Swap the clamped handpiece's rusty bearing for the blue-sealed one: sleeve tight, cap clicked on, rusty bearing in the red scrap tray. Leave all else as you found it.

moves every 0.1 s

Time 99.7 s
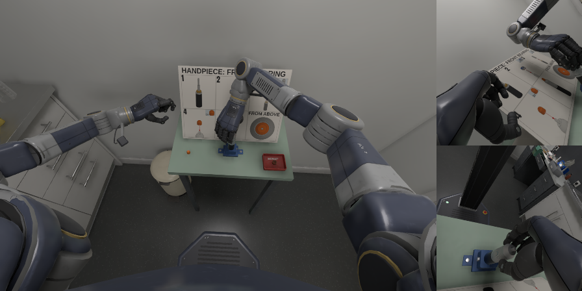C558 R514644348500600500453500412024t515527624i521566626m504565625r488565622l473568610e565584311 L457633366562570535439571466016t517475607i517431608m506456574r490460566l479461560e386579279 E503558

Rt500501500i500499500m500500499r500495500l500494500
Rt501507498i499497499m500499499
Rt502514496i499494498m500498499
R500499499500507500500t502516495i499492497m500497499
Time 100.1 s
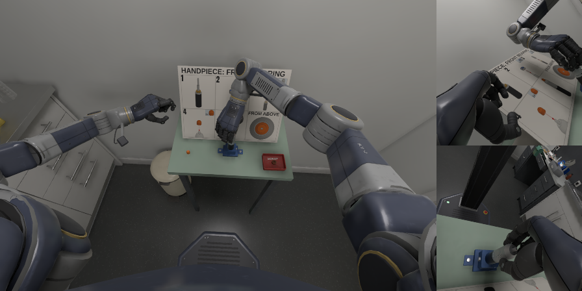C558 R514644348500600500451500413021t515529624i521565625m504564625r488561622l473563610e564584311 L457633366562570535439571466016t517475607i517431608m506456574r490460566l479461560e385579279 E503558

R500499499500527500500t502516496i500491497m500496499r500499500l500499500e527509491
R501500498501545500500t502515496i500490497
R501499498501552500500
R501499498500553501500e542523468
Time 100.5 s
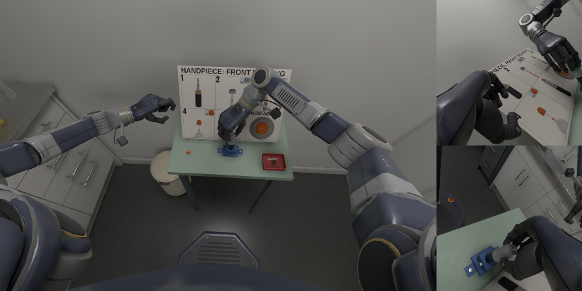C558 R514644348501600500408501462020t514530624i522565625m504564625r488560622l473562610e581591303 L457632366562570535439571466016t517475607i517431608m506456574r490460566l479461560e385579279 E503558

R501500499500553501500
R500500499500552500500
R500500499500550500500e514525468
R500500499500548501500
